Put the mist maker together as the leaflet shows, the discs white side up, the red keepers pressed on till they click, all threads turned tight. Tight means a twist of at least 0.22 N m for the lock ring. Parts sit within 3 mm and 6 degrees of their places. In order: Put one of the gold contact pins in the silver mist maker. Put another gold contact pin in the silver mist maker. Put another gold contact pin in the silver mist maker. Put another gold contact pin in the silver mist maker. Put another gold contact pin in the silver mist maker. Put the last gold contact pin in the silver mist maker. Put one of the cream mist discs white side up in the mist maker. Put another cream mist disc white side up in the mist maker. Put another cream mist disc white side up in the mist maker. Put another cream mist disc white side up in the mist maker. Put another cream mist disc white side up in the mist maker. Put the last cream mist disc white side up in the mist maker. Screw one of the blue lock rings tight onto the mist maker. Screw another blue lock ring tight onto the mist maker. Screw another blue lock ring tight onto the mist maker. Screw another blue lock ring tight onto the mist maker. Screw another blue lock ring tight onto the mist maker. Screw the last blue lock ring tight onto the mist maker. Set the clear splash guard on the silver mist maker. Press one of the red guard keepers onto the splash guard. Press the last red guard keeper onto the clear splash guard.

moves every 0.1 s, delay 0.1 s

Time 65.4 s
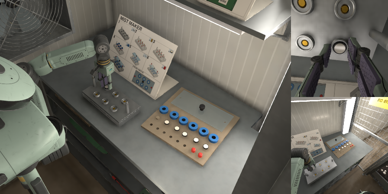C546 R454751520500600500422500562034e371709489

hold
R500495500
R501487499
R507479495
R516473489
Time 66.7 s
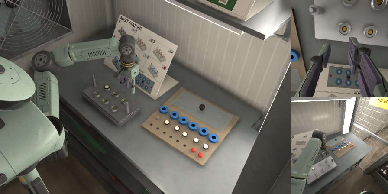C546 R487737497499600500422499562034e399696493

R553501461e551490495
R553503462e555502497
R552509463e555515499
R550516465
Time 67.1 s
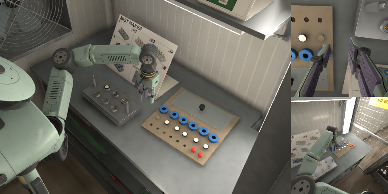C546 R509738481499600500422499562034e422693492

R543523470
R532530478
R518531487
R508527495
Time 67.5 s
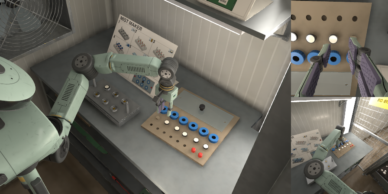C546 R527746469499600500422499562034e441699490

R502517499
hold
hold
R500500501
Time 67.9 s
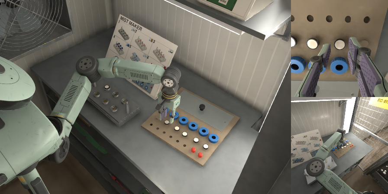C546 R529754467500600500422500562034e442702491

hold
hold
R500504500
R500508500
R499510500
